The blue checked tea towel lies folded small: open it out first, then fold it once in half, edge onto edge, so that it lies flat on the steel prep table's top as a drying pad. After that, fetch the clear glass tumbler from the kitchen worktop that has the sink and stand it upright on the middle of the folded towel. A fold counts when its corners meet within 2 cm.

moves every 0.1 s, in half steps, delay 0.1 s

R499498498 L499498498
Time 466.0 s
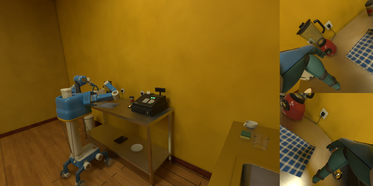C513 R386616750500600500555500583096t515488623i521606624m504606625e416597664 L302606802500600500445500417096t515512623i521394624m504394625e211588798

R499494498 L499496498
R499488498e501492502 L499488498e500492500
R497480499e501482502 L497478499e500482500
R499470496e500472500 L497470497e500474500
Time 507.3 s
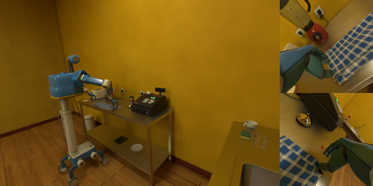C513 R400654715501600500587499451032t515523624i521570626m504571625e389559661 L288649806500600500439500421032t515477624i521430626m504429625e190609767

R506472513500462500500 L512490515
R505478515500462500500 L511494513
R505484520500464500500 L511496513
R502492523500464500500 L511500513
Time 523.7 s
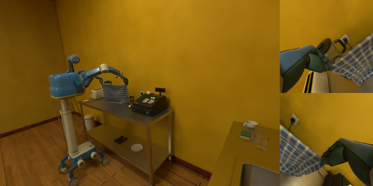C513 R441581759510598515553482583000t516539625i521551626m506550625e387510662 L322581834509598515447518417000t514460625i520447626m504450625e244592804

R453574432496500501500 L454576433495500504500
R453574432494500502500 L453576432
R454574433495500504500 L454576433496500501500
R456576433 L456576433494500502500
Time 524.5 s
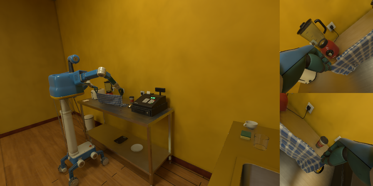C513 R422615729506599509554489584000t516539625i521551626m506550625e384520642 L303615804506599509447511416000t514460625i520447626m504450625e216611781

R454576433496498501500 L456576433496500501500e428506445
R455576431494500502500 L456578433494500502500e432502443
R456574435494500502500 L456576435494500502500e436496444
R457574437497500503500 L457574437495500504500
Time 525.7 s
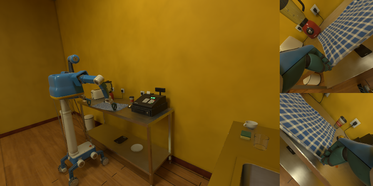C513 R399659692500600500554500584000t516539625i521551626m506550625e379541627 L280659767500600501447500415000t514460625i520447626m504450625e182609750

R483508474e495498493 L481508477
R488502485e495498493 L488504485
L494502494
R497498497
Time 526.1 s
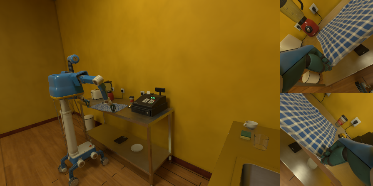C513 R396661687500600500554500584000t516539625i521551626m506550625e377542624 L276661763500600500447500415000t514460625i520447626m504450625e179607747

hold
hold
hold
R499488504 L499490504
R503478509 L503478509
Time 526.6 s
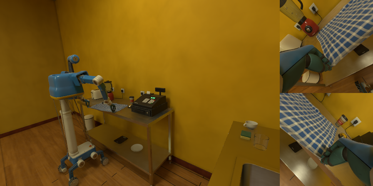C513 R396661687500600500554500584000t516539625i521551626m506550625e377542624 L276661762500600500447500415000t514460625i520447626m504450625e179607746

R508464518 L508464518502500499500
R514450527502498499500 L516450528
R523436541 L522436539501502497500e524512532
R528428550504500499500 L527428548503502497500e533514539
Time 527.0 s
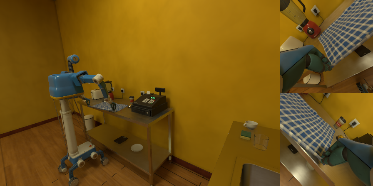C513 R398654691500600500553499585000t516539625i521551626m506550625e377537625 L279654766500600501447500415000t514460625i520447626m504450625e181608748

R532428557506500498500 L532428557506500498500e542518541
R534432556505500496500 L533432558505500496500e549518542
R530440551505500496500 L530442551505500496500e543514540
R523450543 L524452540506500498500
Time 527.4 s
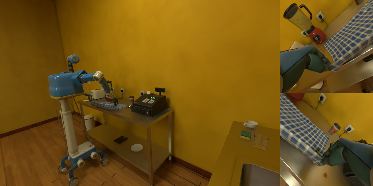C513 R405640702502600504553496585000t516539625i521551626m506550625e379530628 L286640778502600504446504416000t514460625i520447626m504450625e189612757

R514464529504500499500 L516466528
R508476518 L507478519503500497500
L500490506
R498494501
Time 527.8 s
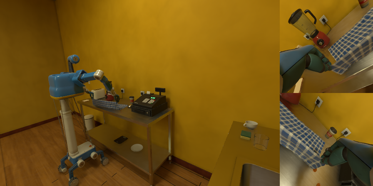C513 R410632709503600506553493585000t516539625i521551626m506550625e379527630 L291632785504600506446507416000t514460625i520447626m504450625e196613763

hold
hold
hold
hold
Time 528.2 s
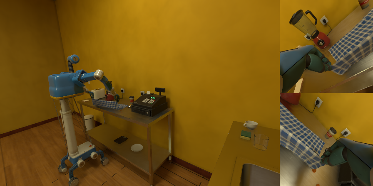C513 R410632710503600506553493584000t516539625i521551626m506550625e379527630 L291632785504600507446508416000t514460625i520447626m504450625e196613763

hold
hold
R501496508501500497500 L501496508
R507494519 L507496519
R516494535503500497500 L516496535504500499500
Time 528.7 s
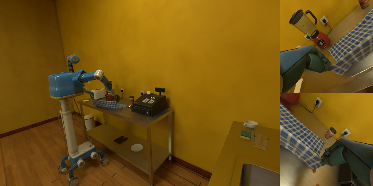C513 R410632710504600506553493584000t516539625i521551626m506550625e380527630 L291632785504600507446508416000t514460625i520447626m504450625e196613763

R524494551505500496500 L526496550505500496500
R531500565505500496500 L533500565505498496500
R538506574505500496500 L538506572505498496500e533496541
R541514575505500496500 L540514573
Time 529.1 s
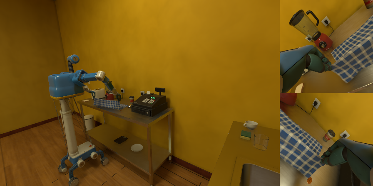C513 R416632720506599509553489584000t516539625i521551626m506550625e383531636 L297632796506599509447511416000t514460625i520447626m504450625e201613768

R540522573e527536567 L540524573504500499500
R536530568e526534574 L538532567
R534536562 L534538562
R532542557 L532544557
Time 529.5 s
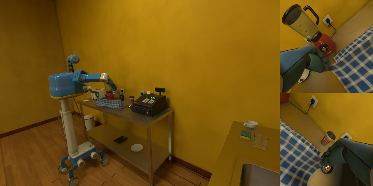C513 R424636735507599511553487584000t516539625i521551626m506550625e389539650 L305636809506599512448513416000t514460625i520447626m504450625e208613776

R528544552 L530546551
R524546545 L526546544
R519546538 L521546535
R515544531 L516546528
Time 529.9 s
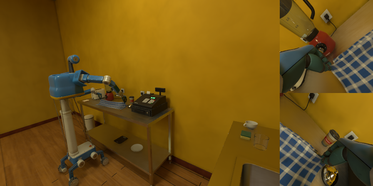C513 R432648748507599511552487584000t516539625i521551626m506550625e392548665 L314648823506599512448513416000t514460625i520447626m504450625e215613779

R510540524 L514540523
R506532517 L510532518
R502524512 L506526511
R500514506 L502516506
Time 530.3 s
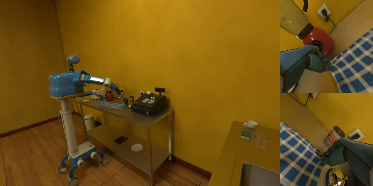C513 R435657754507599511552487584000t516539625i521551626m506550625e391557673 L317657828506599512448513416000t514460625i520447626m504450625e220613780

R499506504 L499508503
L498502501
hold
hold
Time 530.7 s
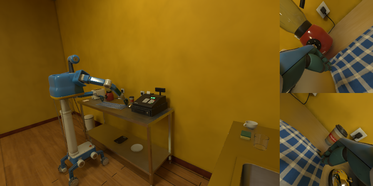C513 R436660755507599511553486584000t516539625i521551626m506550625e390560676 L318660829507599512448514416000t514460625i520447626m504450625e220613780

R497498499
hold
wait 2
R497496499502500499500t503531485 Lt505468485i498521490m500508495
R497496499504500499500t502521491i498489495m499498497 L497498499501500497500t503478491i500511495m500502498
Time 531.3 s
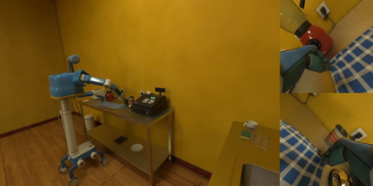C513 R436660755508599511553486584000t516539625i521551626m506550625e390560676 L318660829507599512448514416000t514460625i520447626m504450625e221613780

R495498498505500496500t500501497i500507500m498510499 L497498497505500496500t502500497i500496498m500489500
R495498498507500495500t500486499i500517500m499517501 L497498497507502495500t501516500i499484500m501483501e492496496
R495498498509500495500t500483499i500517500m499515500 L497498497508502493500t501519500i499483500m501486500
R497496497511500494500t500483501i500515500m500512501 L495498498508500493500i499485500m500488500
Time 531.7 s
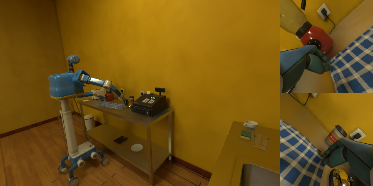C513 R436661755509598515552482583004t515538623i521557626m504558624e389564672 L318660829509599515447517417004t515461624i522443625m504441625e219613779

R496492495509502495500t500493500i500506499 L494494496508500493500t500507500i499494500m500494500
R496484495507502495500 L497486497507500495500t500501500i500499500
R494474496m500501500 L494476496
R494464496500500500500 L494464494498500501500
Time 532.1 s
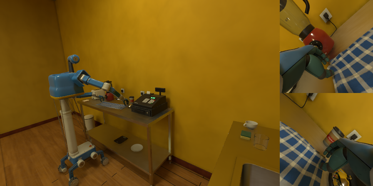C513 R436659754513597521552475582032t515523624i521570625m504570625e386569665 L318659829513597520448524418032t515477625i521429626m504430625e217614776

R489450491493500505500 L494452487492500503500
R480440486487498506500 L491442480489500506500
R471432476484498510500 L488436466484500510500e505492521
R462432469481500513500 L484434455481500513500
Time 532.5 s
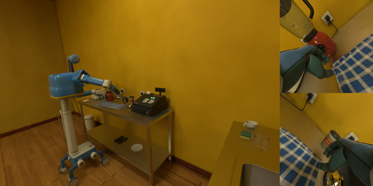C513 R434652753511598518552478582032t515523624i521570625m504570625e390557663 L317651826512598517448521417031t515476625i521430626m504430625e216613778

R460438465481502511500e510384516 L485438450481500513500e510498511
R461446467482500510500 L486446454484500510500e518496511
R470460474486500509500 L490462465488500508500e518498509
R480476484491500505500 L493476479491500505500
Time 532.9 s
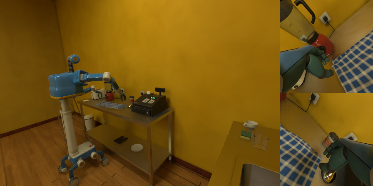C513 R427639746504600506553493584032t515523624i521570625m504570625e392534665 L314639817504600505447506416031t515476625i521430626m504430625e218612781

R489488493 L497488491
L499494496
hold
hold
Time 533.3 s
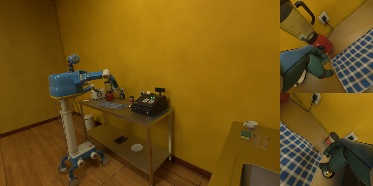C513 R423634743501600501553499585032t515523624i521570625m504570625e392528665 L313634812501600500447500415031t515476625i521430626m504430625e220612781

L496500501500504500500t500505500i500495500m500495500
L497502503502508499500t500517500i500483500m500484500
L496504506505514496500t500519500i500482500m500483501
L496506508506520494500m500486500
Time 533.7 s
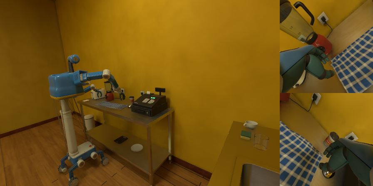C513 R423634743500600501553499585032t515523624i521570625m504570625e392528665 L313635813501600500444501417042t515481625i521424626m504424625e219611782

L495508510508526493500
L494508513512530492500
L494510515511532490500
L494512515511534490500
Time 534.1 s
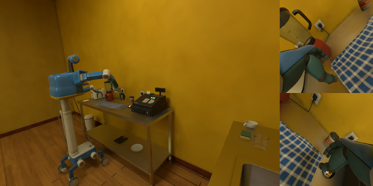C513 R423635743500600501553499585032t515523624i521570625m504570625e392528665 L313636815505600505432507427069t515495625i521411626m504411625e212609784

L494512515511534490500
L496512514511534490500
L497512516511534490500
L494512515511534490500
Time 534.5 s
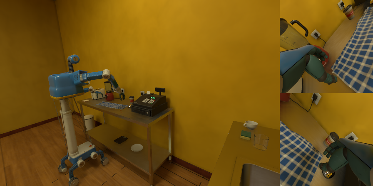C513 R423634743500600501553499585032t515523624i521570625m504570625e392528665 L313640819515598512416519450070t515496625i521411626m504410625e203604787

L494512515512534492500
L496512514512534492500
L497512516511534490500
L496512514509534490500
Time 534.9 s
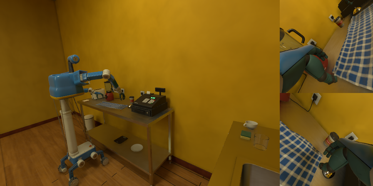C513 R423634743501600501553499585032t515523624i521570625m504570625e392528665 L313643822525596516407528475070t515496625i521411626m504410625e197596795

L496512514509534490500
L498510513511534490500
L498508511510528492500
L496506512508524493500
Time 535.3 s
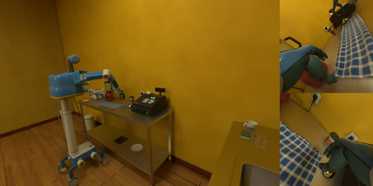C513 R423634743501600501553499585032t515523624i521570625m504570625e392528665 L313646825535593515406535499070t515496625i521411626m504410625e197581807

L496506512506522494500
L494508515509524495500e565422547
L496512512511530494500e566448532
L494514508510534492500
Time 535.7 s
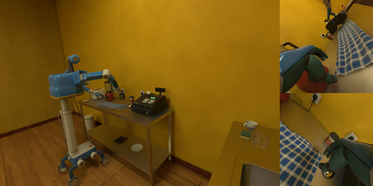C513 R423634743501600500553499585032t515523624i521570625m504570625e392528665 L313648829544589515411540521070t515496625i521411626m504410625e209561820

L495512510510534492500
L494512508509530495500
L496508508507524495500
L498504505505516496500
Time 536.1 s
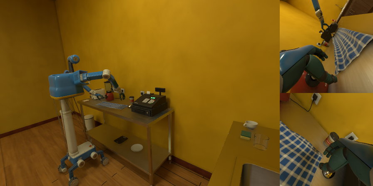C513 R423634743501600500553499585032t515523624i521570625m504570625e392528665 L313651831551585510421542545070t515496625i521411626m504410625e220557824

L499502503503510497500
L498500501502506499500
hold
hold
